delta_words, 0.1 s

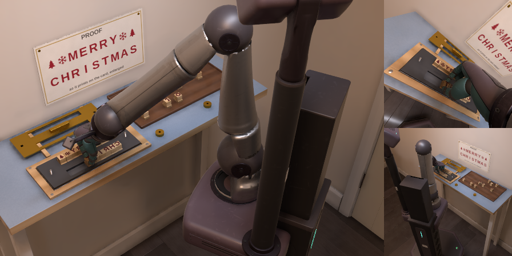R -258 981 985, -1 100 1, -64 -1 77, 4, tips 15 34 124, 15 62 125, 6 45 63, -11 43 56, -22 42 51. Base. Camera 1013, 1 66 75, 100 -2 0

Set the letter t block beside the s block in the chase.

R right 1 close 4t501504499i500496499m500500500r500500500l501499500 B500500500
